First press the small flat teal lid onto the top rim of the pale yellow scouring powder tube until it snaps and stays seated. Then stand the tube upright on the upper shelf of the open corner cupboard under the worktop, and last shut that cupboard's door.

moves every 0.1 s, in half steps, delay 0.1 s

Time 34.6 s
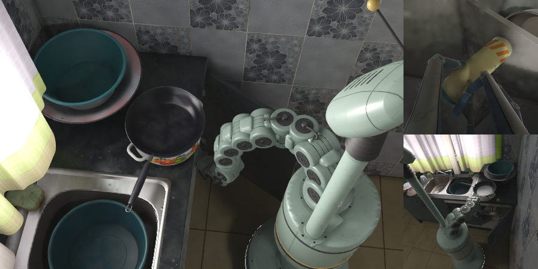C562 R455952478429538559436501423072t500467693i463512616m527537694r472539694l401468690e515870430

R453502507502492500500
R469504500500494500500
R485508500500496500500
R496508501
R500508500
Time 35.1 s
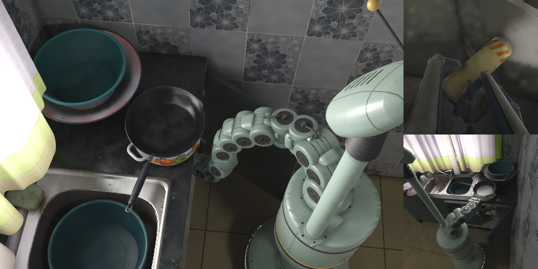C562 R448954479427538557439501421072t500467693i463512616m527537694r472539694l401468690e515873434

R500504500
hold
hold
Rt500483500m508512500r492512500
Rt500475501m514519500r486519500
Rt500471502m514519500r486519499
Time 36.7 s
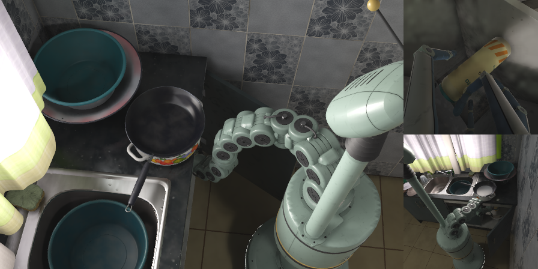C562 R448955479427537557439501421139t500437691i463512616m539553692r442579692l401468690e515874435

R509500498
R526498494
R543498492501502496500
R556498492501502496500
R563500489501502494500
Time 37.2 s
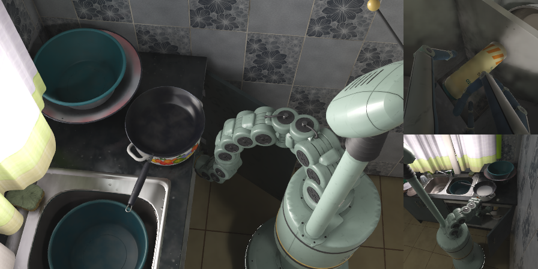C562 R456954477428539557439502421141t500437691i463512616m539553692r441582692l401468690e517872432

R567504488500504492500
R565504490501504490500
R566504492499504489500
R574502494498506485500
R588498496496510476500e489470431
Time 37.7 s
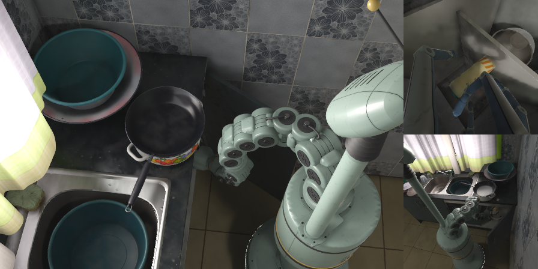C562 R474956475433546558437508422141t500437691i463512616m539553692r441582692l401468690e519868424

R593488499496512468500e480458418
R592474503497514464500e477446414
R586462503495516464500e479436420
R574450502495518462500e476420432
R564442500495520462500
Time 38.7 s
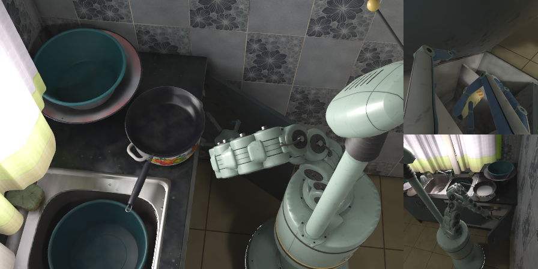C562 R515928475487578561435540435141t500437691i463512616m539553692r441581692l401468690e514823400

R543394492486508474500e535358523
R541394492485506480500
R541398492481504485500
R547398502480502491500e572384527
R558406517476500496500e585392547
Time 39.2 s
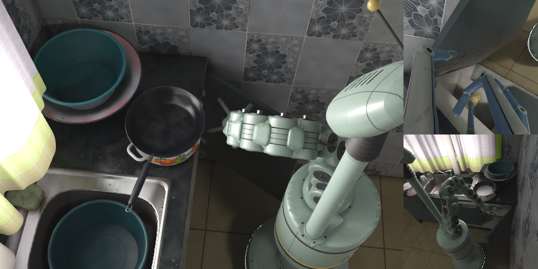C562 R528902474502587549438540432141t500437691i463512616m539553692r441581692l401468690e528789407

R570420532475496502500e601404575
R583436546475492508500e614420593
R593452555476492512500e630434604
R597464558480490515500e639450604
R601474559483488516500e643468596
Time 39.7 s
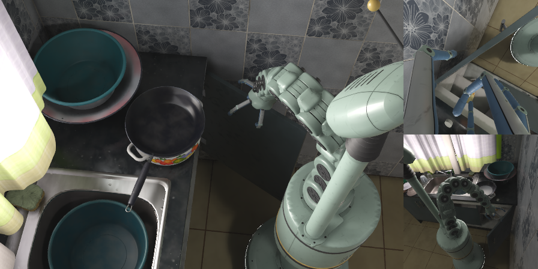C562 R549887484492595529441519422141t500437691i463512616m539553692r441581692l401468690e559769431

R605486558487486519500e643486588
R607502556490486522500e643506586
R604520553494486523500e640526583
R597538548496484524500e632544581
R585552538499484520500e617556573
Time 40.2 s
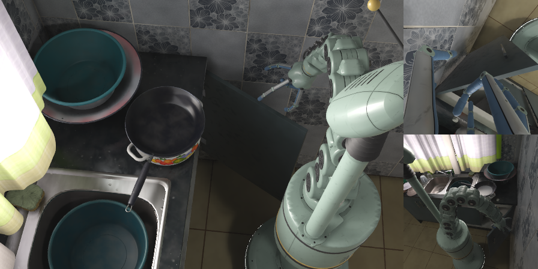C562 R574889497470594518450500414141t500437691i463512616m539553692r441581692l401468690e596772453

R564558525500484516500e600560561
R544560515501486513500
R529562509501486511500
R517564506502486509500e544560538
R505566503502484507500
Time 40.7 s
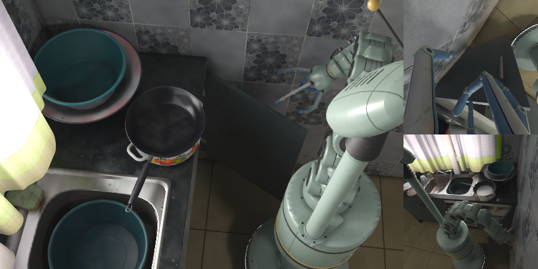C562 R585904501456589512463494407141t500437691i463512616m539553692r441581692l401468690e616788467

R498560500503486505500
R494548499501490502500
R494530499501494502500
R498514500502496500500
hold
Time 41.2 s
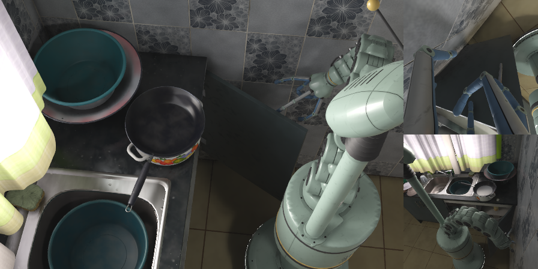C562 R584915501452587509471494404141t500437691i463512616m539553692r441581692l401468690e621798472

hold
R493500494
R486500484
R479504476500498502500
R477510469497494503500
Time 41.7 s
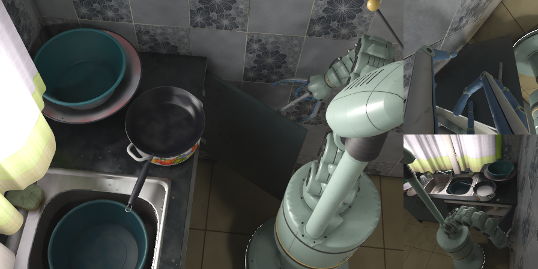C562 R581915498452587509471495404139t500437691i463512616m539553692r442580693l401468690e620798471

R469518461494488507500r499502498
R458522456494484509500r497504497
R448526452492484508500r496505496
R441526448490486508500r496506496
R433524448490488506500r497505498e475530510
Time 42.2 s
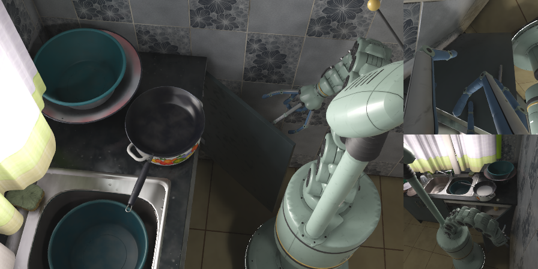C562 R569921486446584497484486402142t500437691i463512616m539553692r440583689l401468690e617804474

R430522451491492504500r499502500e467528508
R425520454491496504500r502497503
R424520458491498502500r505493505
R424518466494502499500r504495503
R424516472497506497500
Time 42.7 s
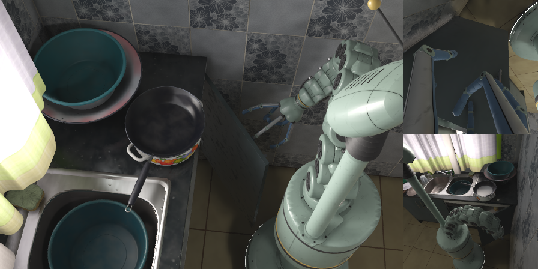C562 R550926474444582489487479403139t500437691i463512616m539553692r443579693l401468690e606810476

R425512479497510497500r499502498
R425510485497512495500r497504497
R426508489498516493500r496506496
R431506495500520492500r495506497
R437504503500522492500
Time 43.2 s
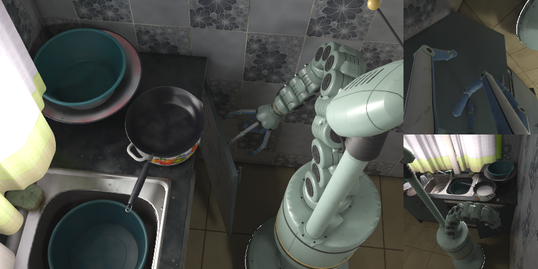C562 R531929471448585493475477406142t500437691i463512616m539553692r439584689l401468690e592813474

R442500508500522492500r500500501
R450500510501524490500r503496502
R458498512502524490500r504495503
R464498511502522492500
R470498511502520492500r501499501
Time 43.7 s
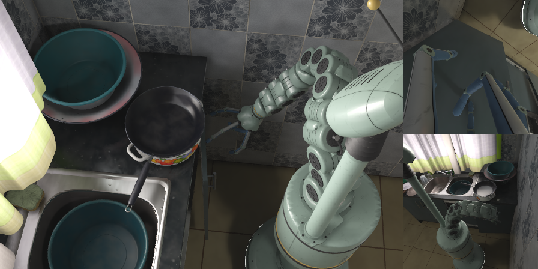C562 R519929474454589503455480413140t500437691i463512616m539553692r441581692l401468690e582814471

R477498511500518492500
R479496509500516492500
R483498510500514492500
R484498506501512494500e471492493
R486498507501512496500
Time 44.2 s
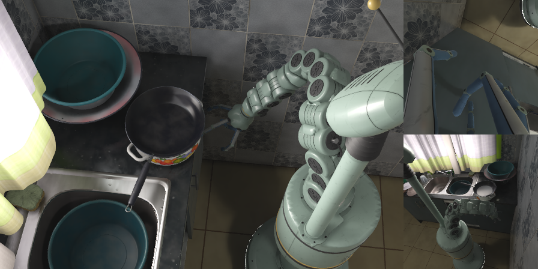C562 R514929476461592509442483420140t500437691i463512616m539553692r441581692l401468690e573813468

R486496505499510496500
R488494507499508498500
R488498505500506498500
Rr499502499e502506499
Rr496505497
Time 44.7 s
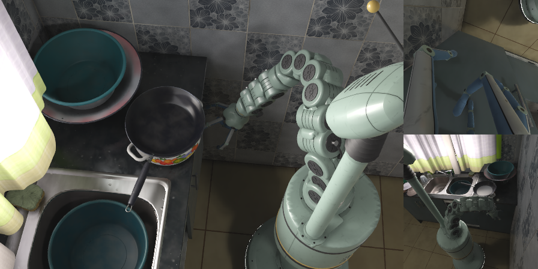C562 R512929477464593511437484424137t500437691i463512616m539553692r444577693l401468690e568811467

Rr493509495
Rr491513493
Rr489516492
R505500503t500490500i552483565m504505500r517476498l530510501
R517498506t500485500i608465576m507510500r517477498l525508501
R534500511t500481500i609465560m510514500r512484500l512504500
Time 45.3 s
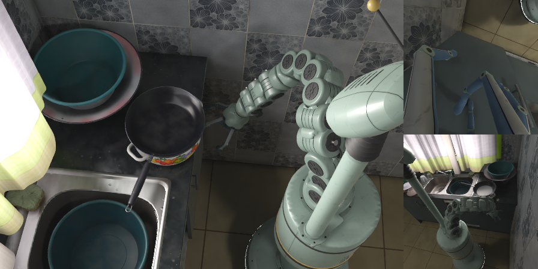C562 R513929478464593511437485424136t500432692i482506657m540556692r451568692l419474693e570811468

R547500512t500483499i576475513m510514499r493510500l490497499
R551500511t500485500i536488498m510514499r486519501l484495499
R553500511t500485500i522493498m510514499r486519500l484495499
R552502513t500491501m507509500r492511500
R552502515t500492500l495498500
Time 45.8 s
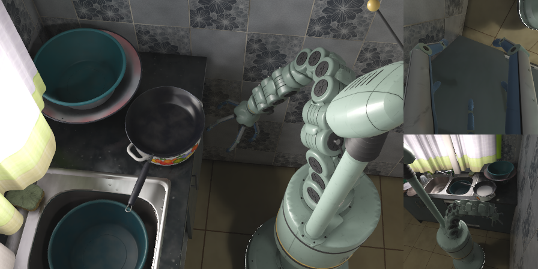C562 R525928481464593512436485424183t500404692i593470691m558579691r443579691l407470691e582811469

R545500511t500498500
R533500508
R519500505
hold
R502500500
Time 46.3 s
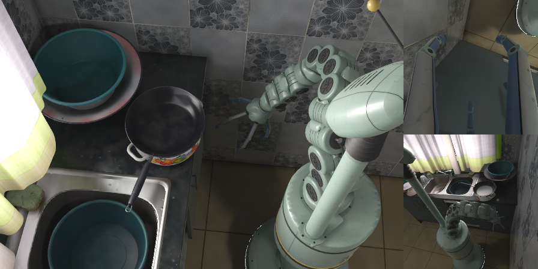C562 R534929483464593511437485424183t500400692i595469691m559581691r441581691l405469691e587810470

hold
hold
hold
hold
hold
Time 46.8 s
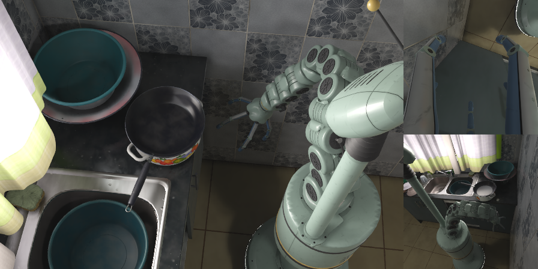C562 R534929483464593511436485424183t500400692i595469691m559581691r441581691l405469691e587809470

hold
hold
hold
hold
hold
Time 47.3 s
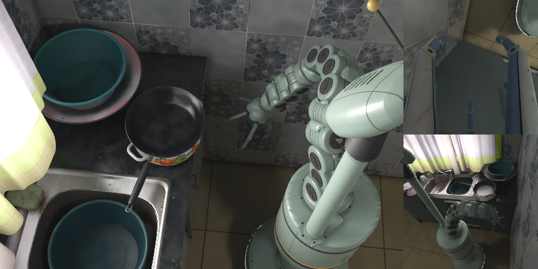C562 R534929483464593511436485424183t500400692i595469691m559581691r441581691l405469691e587809470

done
